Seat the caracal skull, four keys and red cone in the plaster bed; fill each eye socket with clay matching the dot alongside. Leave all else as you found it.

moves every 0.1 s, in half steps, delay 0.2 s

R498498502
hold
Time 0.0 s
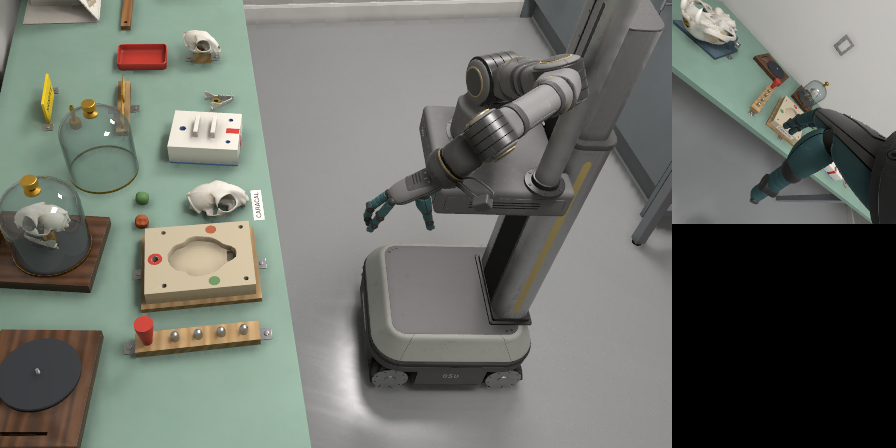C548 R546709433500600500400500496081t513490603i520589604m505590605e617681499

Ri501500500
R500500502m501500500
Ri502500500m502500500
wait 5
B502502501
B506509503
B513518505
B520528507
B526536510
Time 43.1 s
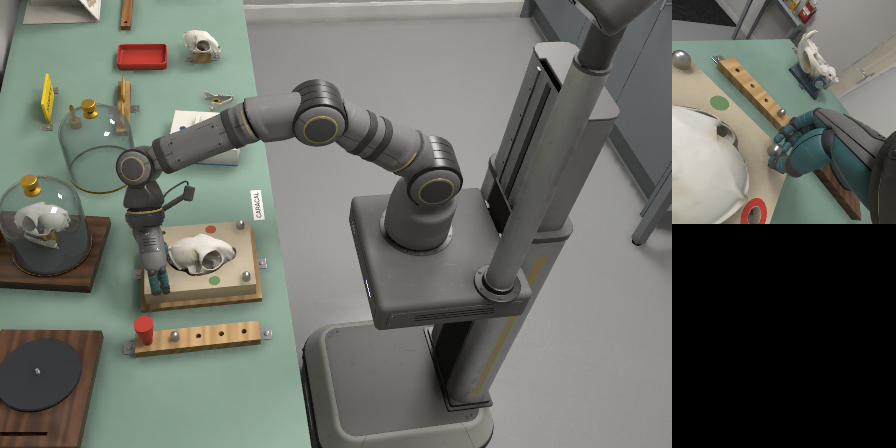C548 R444755431500600500517500402019t511524605i521558605m505553605e510683469

Rt500501501
R500496500t500503501m501501500
R500480500m501502500
R503464495m500501500
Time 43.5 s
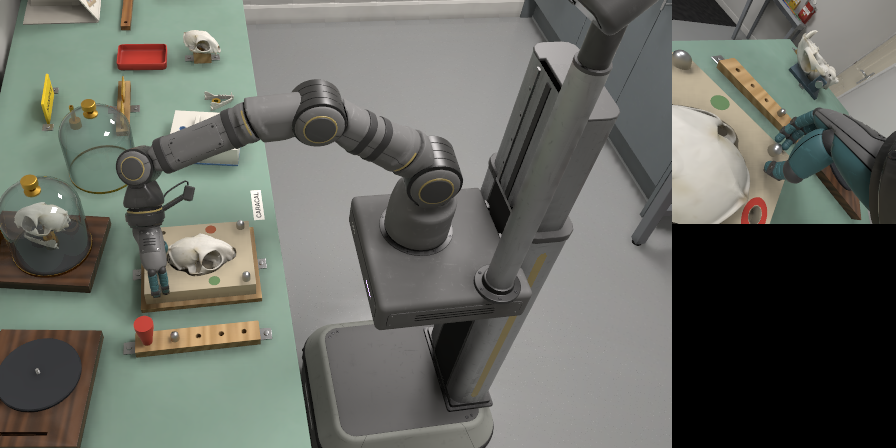C548 R444755432500600500517500401027t513518604i520558605m505557605e509683469

R509460477
R518472453
R527488424
R533500405
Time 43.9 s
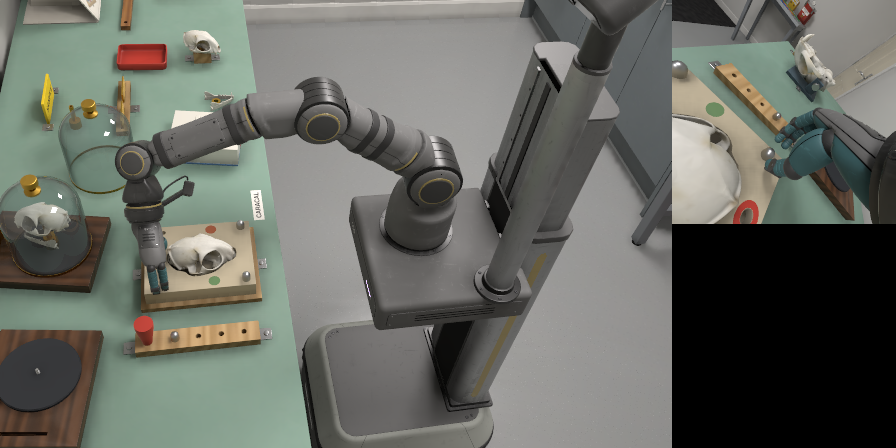C548 R445750430500600500517500401025t513521605i520558605m505559605e511681469

R534510403
R529522414e510502461
R520540441
R510556469
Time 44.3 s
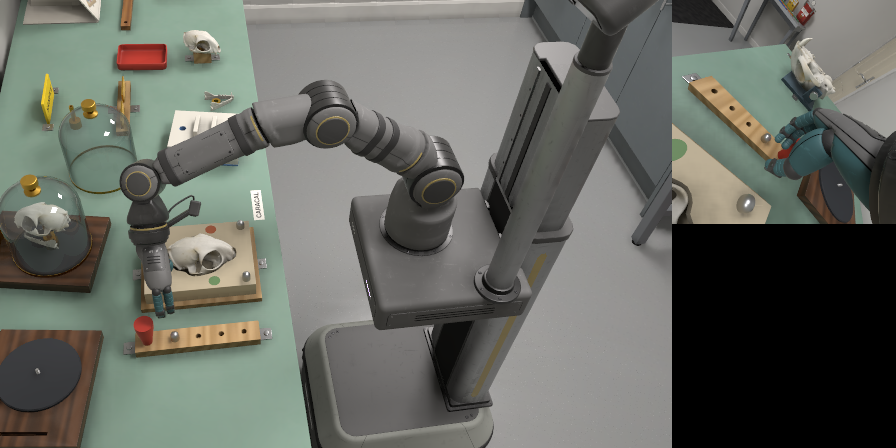C548 R450750416500600500517500402025t513521605i520558605m505559605e513679463

R504556491
R500544500
R500526502
hold
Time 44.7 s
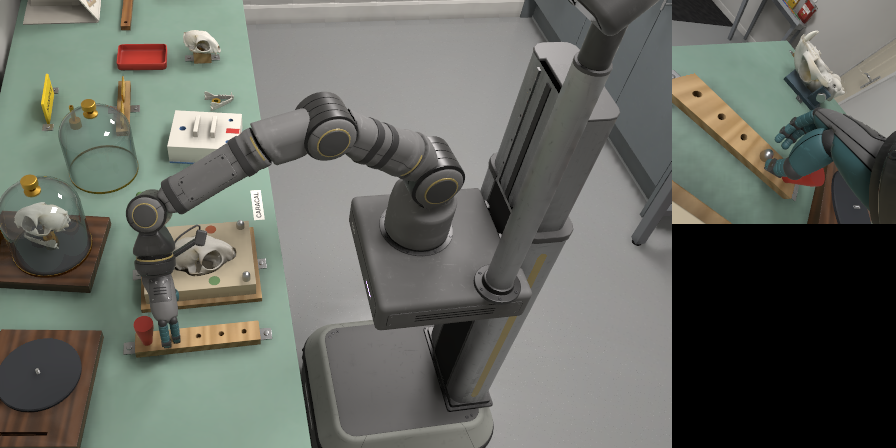C548 R452758408500600500517500402025t513521605i520558605m505559605e512682459

hold
hold
hold
hold
hold
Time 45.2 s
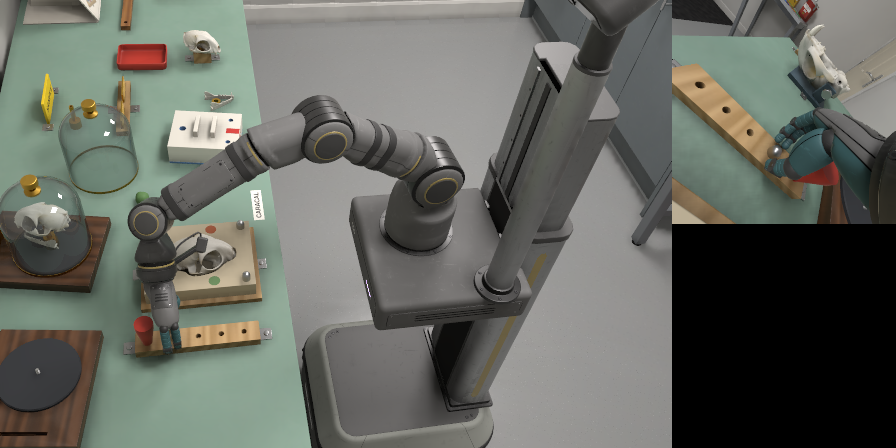C548 R452761408500600500517500401025t513521605i520558605m505559605e512683459

R502498500500500502500
R504498501
hold
hold
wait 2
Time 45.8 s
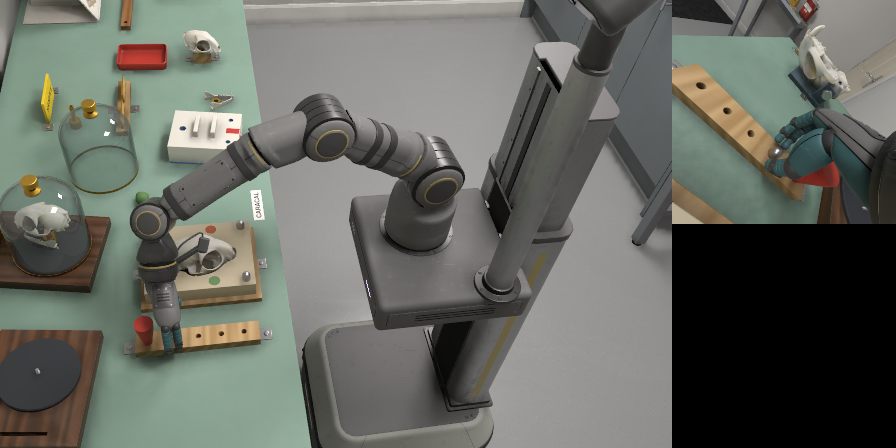C548 R453761408499600500517500401025t513521605i520558605m505559605e512683459

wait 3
Rt499506500i500495500m500495500
hold
Ri500495500m500495500
Rt500506500i500495500m500495500
Rt500501500i500495500m500495500
Ri500495500m500495500
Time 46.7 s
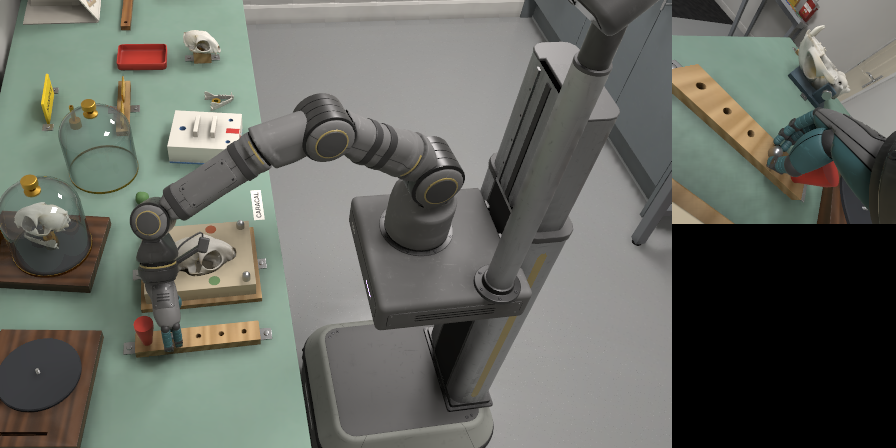C548 R453761408499600500517500401016t512525605i520553605m505554605e512683459

Ri500499500m500495500
Rm500495500
hold
Rt501510497i499495498m500498498
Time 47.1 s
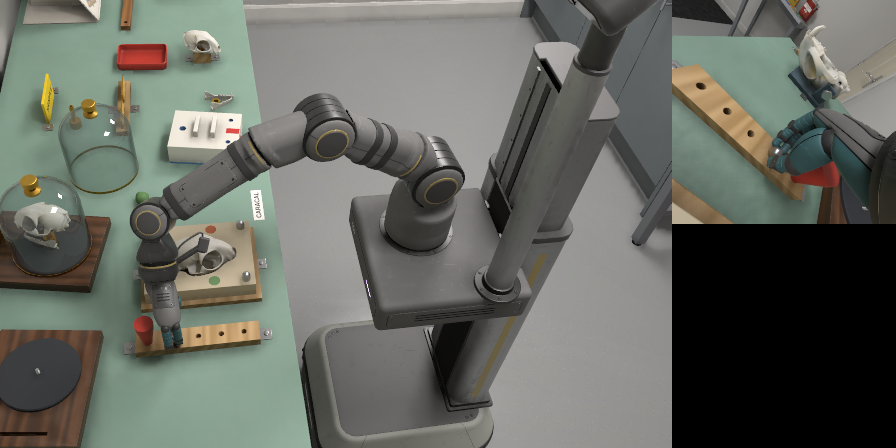C548 R453761408499600500517500401011t512525605i520550606m505549606e512682459

Rt501516495i499492498m500496497
Rt501514496i499493498
R500488502t501514496i499492498
R500472502498500498500t502513496i498492497m500495497
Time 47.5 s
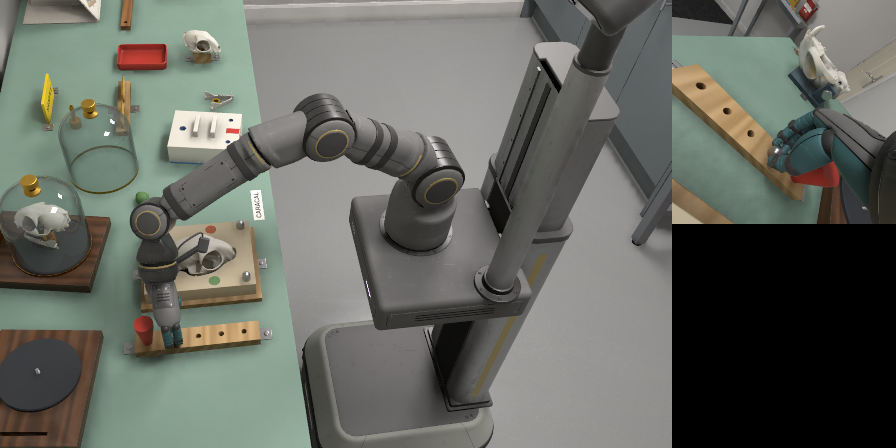C548 R453761408499600500517500401008t512527605i520550605m505547605e512683459

R500450502
R500428502t502513496i498491497m499494497
R498414510t502514495
R495412524
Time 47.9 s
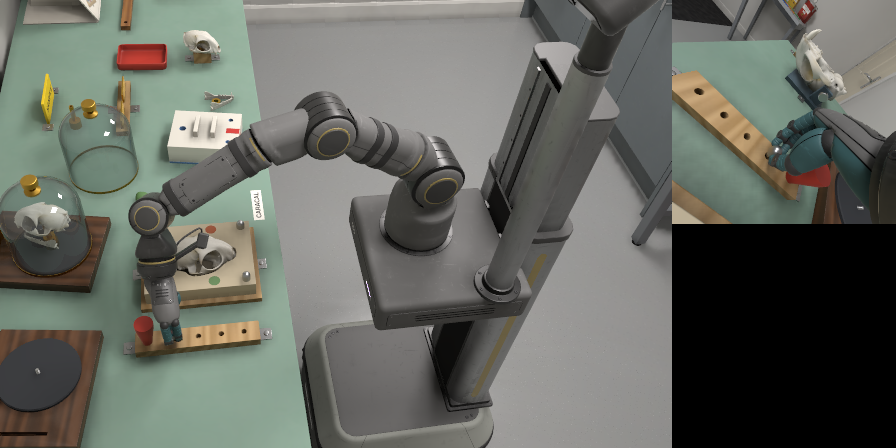C548 R453757408500600499517499401008t512528604i520550606m506547605e513681460

R488430553
R481458584
R474482611
R471496625
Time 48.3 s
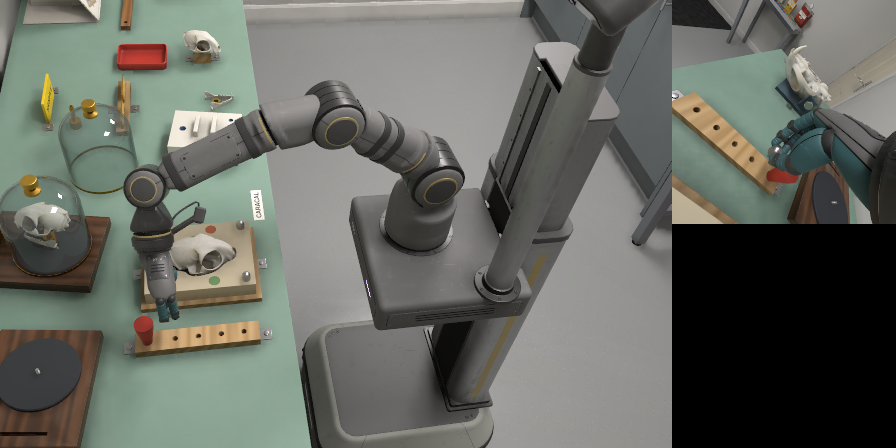C548 R452743411500600499517499402007t512529604i521550606m505547605e516677462

R468500628
R470500629i497490496
R470500629e482520539
R470500629
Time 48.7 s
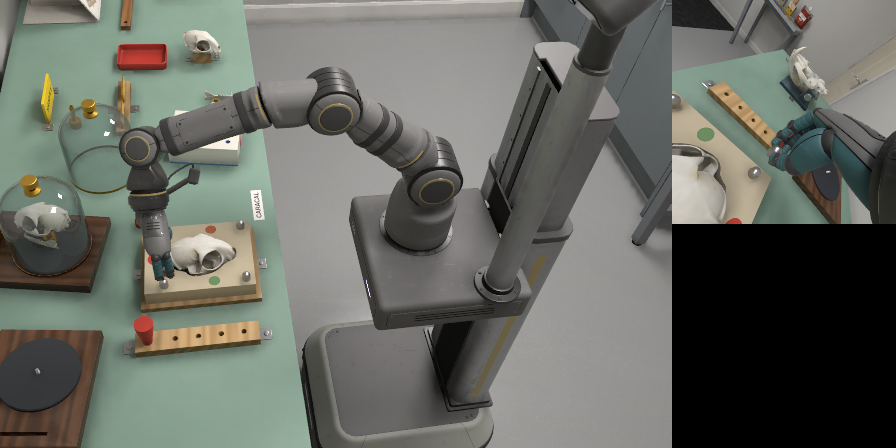C548 R447741431500600499517499401007t512529604i521550606m505547605e514677470

R472510619t501512496m500496498
R476524601
R484538572
R490546541
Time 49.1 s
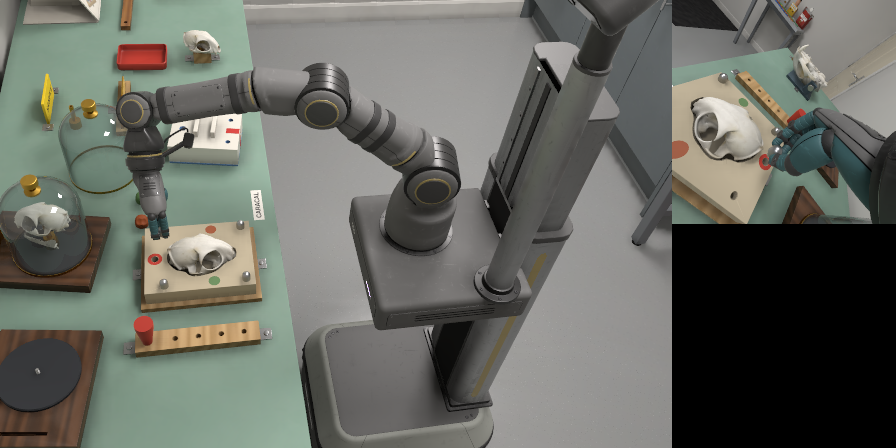C548 R442741453500600499517499401007t512528604i520550606m505546605e511681477

R496538518
R499522504
R500508500
hold
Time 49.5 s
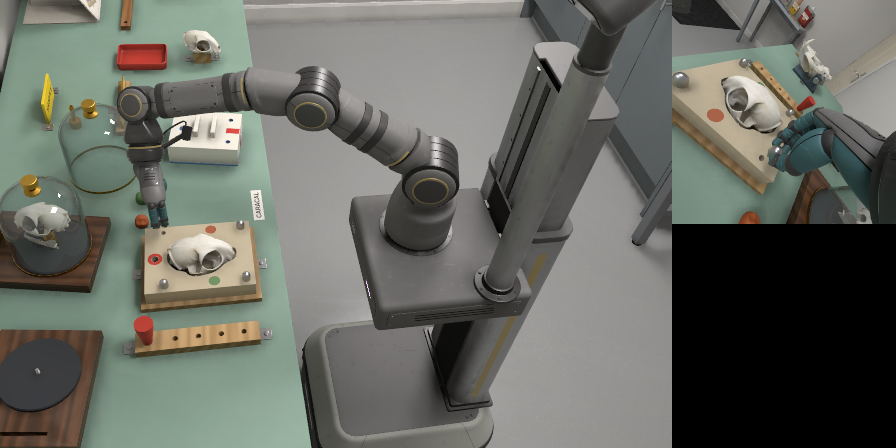C548 R440748463501600499517499401007t512528604i520549606m505546605e508686481

hold
hold
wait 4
R500508498
R499516496
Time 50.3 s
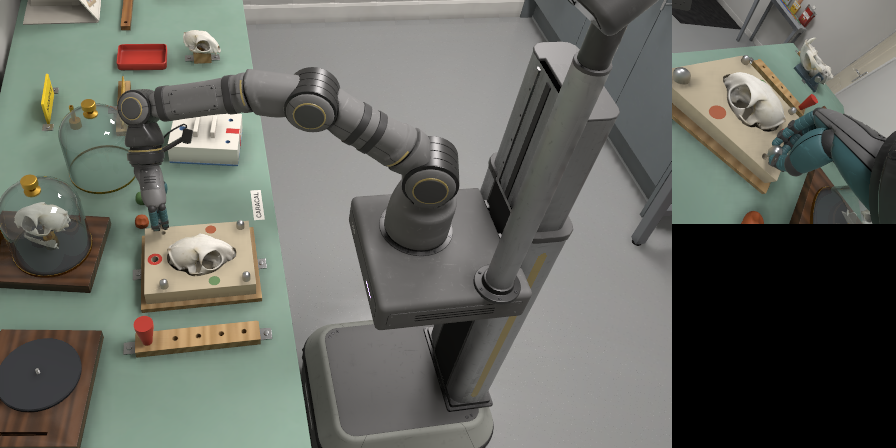C548 R439749463500600499517499401007t512528604i520549606m505546605e508686481

R499522496
R498520498
R500518500
R500516500
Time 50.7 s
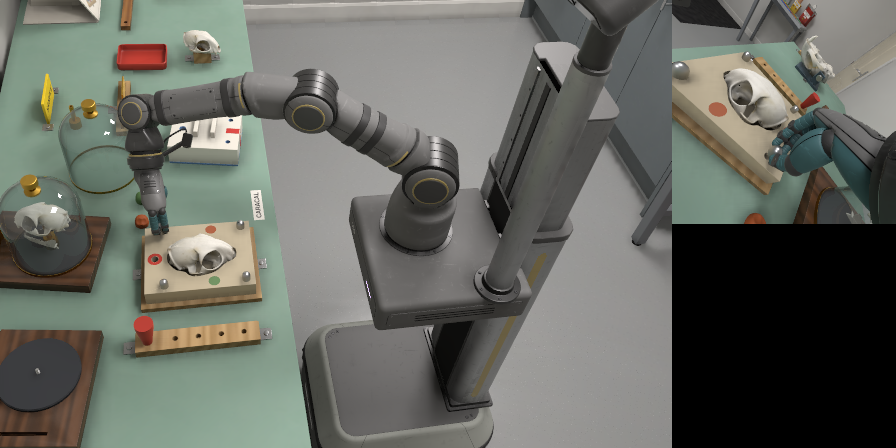C548 R439752462500600499517499402007t512528604i520549606m505546605e507687481

R500512500m500497499
hold
hold
Rt501510497i499493497m500498499
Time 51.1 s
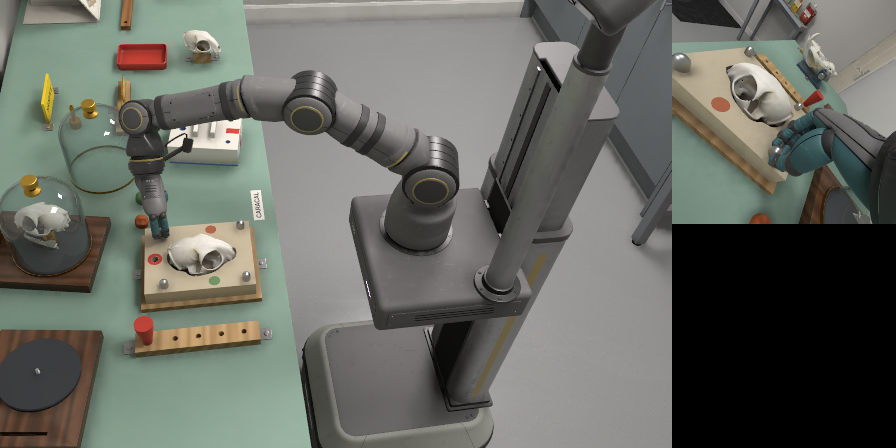C548 R439755462500600499517499401007t512528604i520549606m505546605e507688481

Rt500503499i500498499m500499499
Rt500499500i500501500m500501500
Rt500499500i500502500m500502500
Rt500499500i499502500m500503500
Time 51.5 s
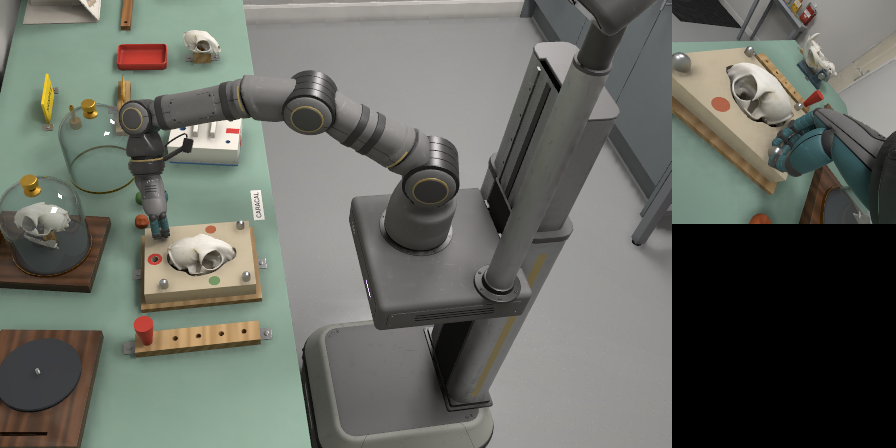C548 R439755462500600499517499401008t512527604i520549605m505546604e507688481

Rt500498500i500503500m500503500
Rt500495500i500506500m500507500
Rt501488500i500511500m500513501
Rt501485500i500518500m500517501
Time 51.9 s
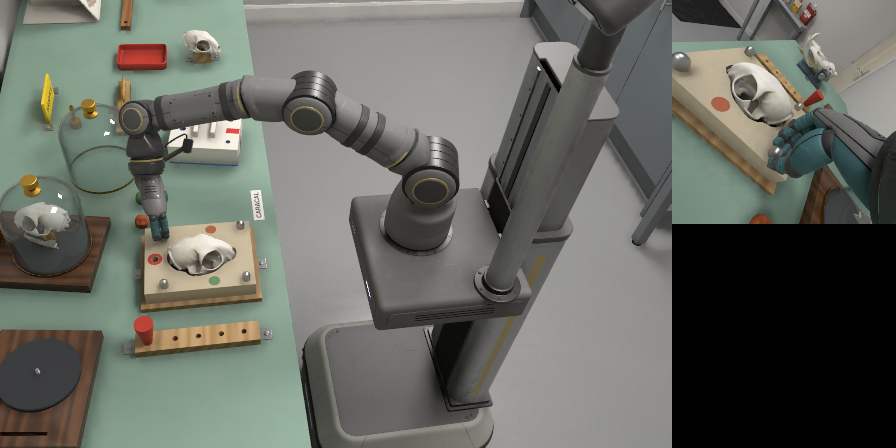C548 R439755462500600499517499401014t512524605i520552605m505549605e507688481

Rt501490500i500513500
Rm501509500
Ri500501500m501505500
Ri500499500
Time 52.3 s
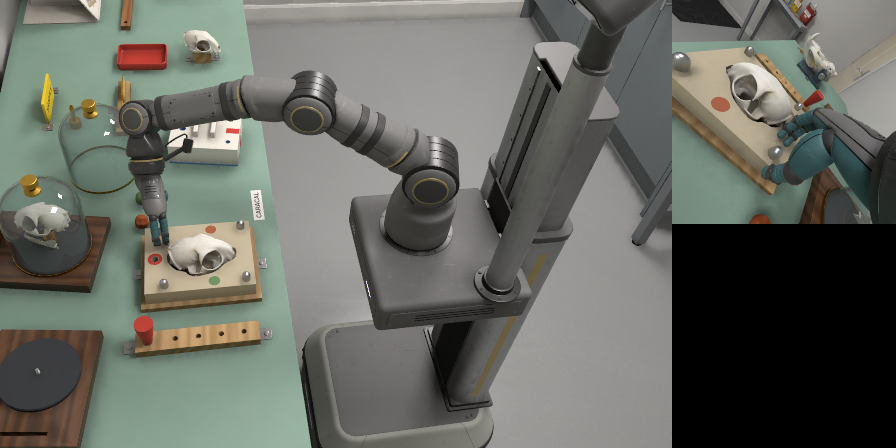C548 R439755462500600499517499401043t513511605i520568605m505565605e507688481

Rm500502500
R500496500
R500474500
R501452496m500499500
R501440474
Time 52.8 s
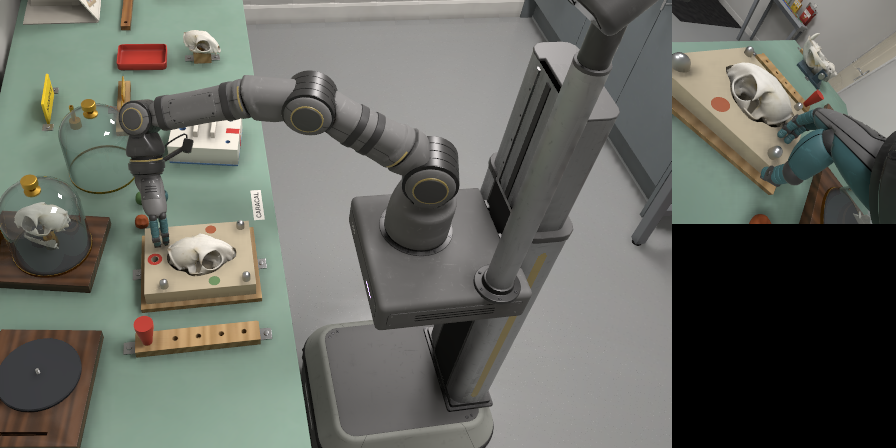C548 R439755462500600499517499401045t513511605i520568605m505569605e507688481

R500446447
R501462411m500499500
R502482386
R503494370
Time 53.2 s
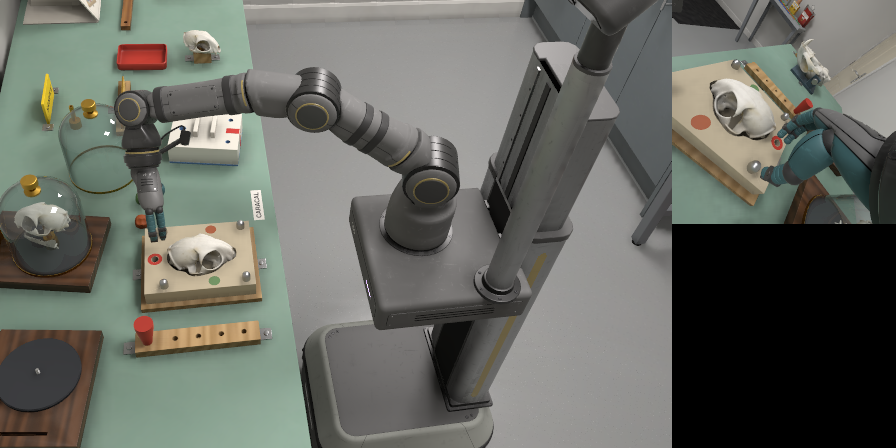C548 R439745456500600499517499401045t513511605i520568605m505568605e508685479

R505498364
R505498364
R505498364
R504498368500500502500
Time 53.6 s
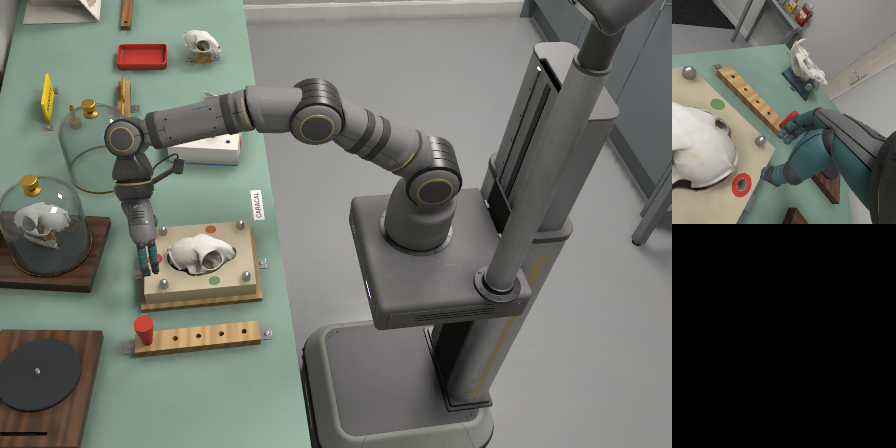C548 R440744434501600500517500402045t513511605i520568605m505568605e509684471

R502502378
R502518407
R500534437
R500546469500500500500
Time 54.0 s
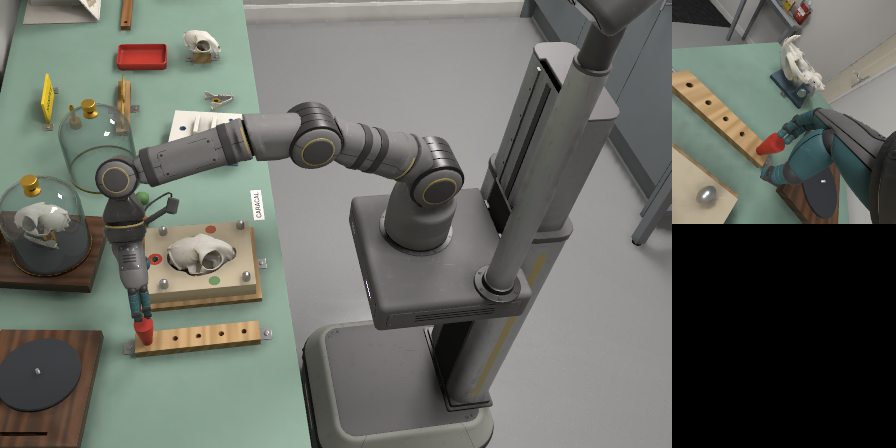C548 R441744411500600500517500402045t513511605i520568605m505568605e508689461

R500544490
R500532500
hold
hold
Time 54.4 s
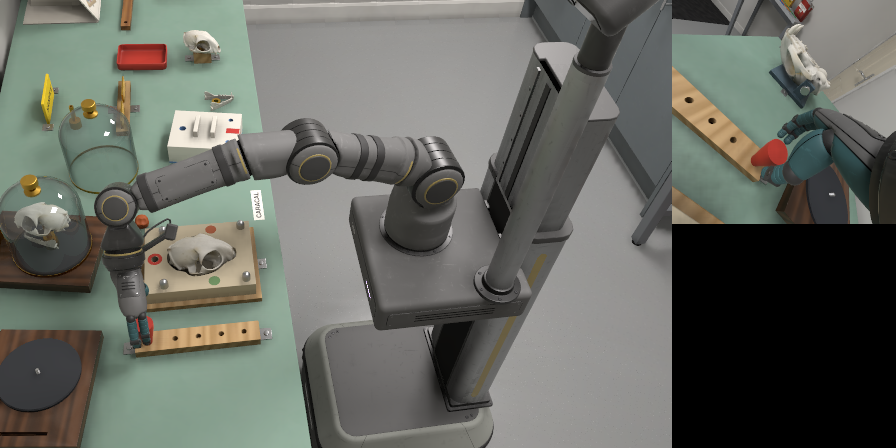C548 R441752406500600500517500402045t513511605i520568605m505568605e506694457

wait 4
Rt500505500i500495500m500495500
hold
Rt500505500i500495500m500495500
Rt500504500i500495500m500495500
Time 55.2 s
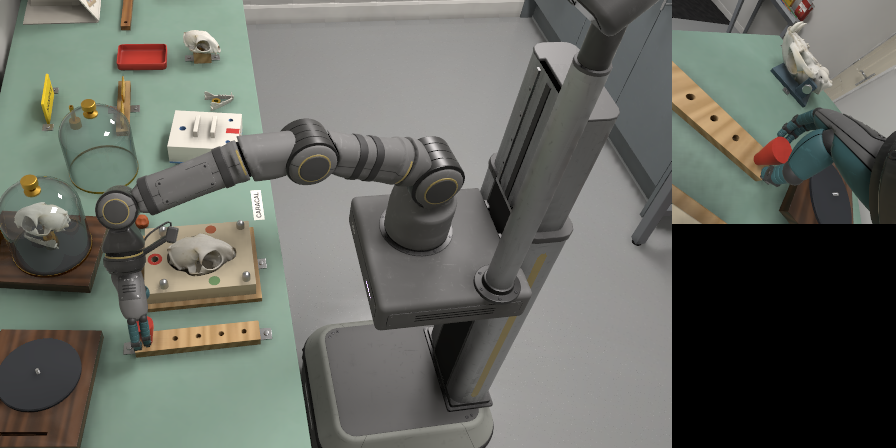C548 R441753406500600500517500402043t513511605i520567605m505567605e506694457

Rt500504500i500495500m500495500
Rt500504500i500495500m500495500
Rt500505500i500495500m500495500
Rt500505500i500495500m500495500
